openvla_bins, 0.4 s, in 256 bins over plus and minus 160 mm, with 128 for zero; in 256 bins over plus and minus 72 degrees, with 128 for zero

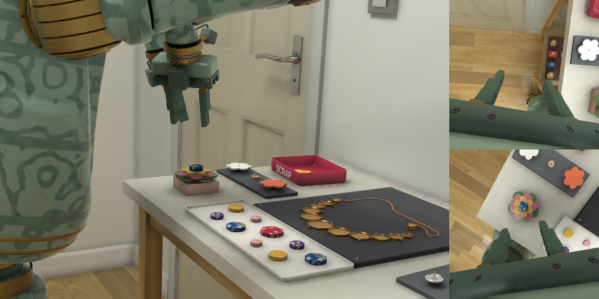R -65 -59 1279, 5 87 49, 95 10 -28, 50. L -104 -86 1550, 24 89 38, 33 30 -90, 65. Base. Camera 386, 4 -97 -23

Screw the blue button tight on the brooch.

127 124 125 130 128 127 115 128 128 128 128 128 128 150 128 128 128
